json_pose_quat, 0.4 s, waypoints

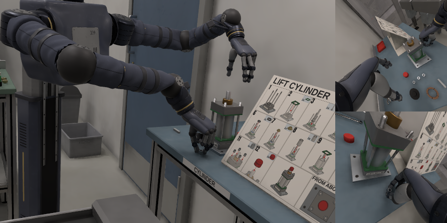R 571 48 16, -3 10 -99, 96 28 0, 1, tips 15 35 124, 16 57 125, 7 44 70, -10 40 61, -21 39 55. L 544 329 216, 0 0 -100, -87 49 0, 90, tips 15 6 124, 24 -99 125, 7 -99 125, -10 -40 66, -22 -39 59. Base. Camera 1055 -956 427, -51 82 -26, 84 54 9
{"right": {"position": [0.571, 0.048, 0.016], "rotation": [0.040, -0.597, -0.801, -0.031], "gripper": 0.001, "thumb": [0.015, 0.035, 0.124], "index": [0.016, 0.057, 0.125], "middle": [0.007, 0.044, 0.070], "ring": [-0.010, 0.040, 0.061], "little": [-0.021, 0.039, 0.055]}, "left": {"position": [0.544, 0.329, 0.216], "rotation": [0.002, 0.504, -0.863, 0.001], "gripper": 0.090, "thumb": [0.015, 0.006, 0.124], "index": [0.024, -0.099, 0.125], "middle": [0.007, -0.099, 0.125], "ring": [-0.010, -0.040, 0.066], "little": [-0.022, -0.039, 0.059]}, "base": [0.000, 0.000, 0.000]}

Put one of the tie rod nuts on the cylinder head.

{"right": {"position": [0.571, 0.048, 0.041], "rotation": [0.041, -0.603, -0.796, -0.031], "gripper": 0.000, "thumb": [0.016, 0.048, 0.120], "index": [0.018, 0.045, 0.120], "middle": [0.007, 0.044, 0.066], "ring": [-0.010, 0.041, 0.058], "little": [-0.021, 0.040, 0.052]}, "left": {"rotation": [0.002, 0.501, -0.866, 0.001], "gripper": 0.091, "thumb": [0.015, 0.007, 0.124], "index": [0.023, -0.099, 0.125], "little": [-0.021, -0.039, 0.059]}}
